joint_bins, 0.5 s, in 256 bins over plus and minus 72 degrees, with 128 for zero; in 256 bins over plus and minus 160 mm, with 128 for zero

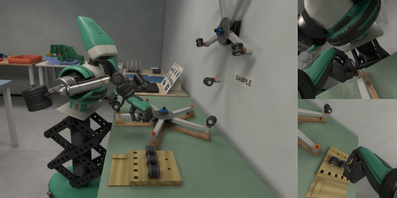R joints 99 95 -70 115 88 -70 16, 481 -401 206, 0 0 -100, 99 10 0, 2, tips 18 35 107, 18 60 108, 6 44 75, -10 40 66, -21 39 60. L joints 79 19 -67 114 121 -96 -66, 244 -36 141, -18 -5 -98, 95 25 -18, 42, tips 16 -19 124, 21 -75 125, 4 -75 126, -13 -74 121, -28 -72 109. Torso joints 171. Base. Camera 643 -1211 590, -15 94 -31, 98 18 6

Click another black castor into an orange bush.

128 128 128 128 128 128 128 4 128 128 128 128 128 128 128 128 128 128 128 128 128 128 128 124 130 125 128 123 129 124 70 128 126 126 128 130 127 128 130 127 128 128 128 128 130 128 128 128 128 128
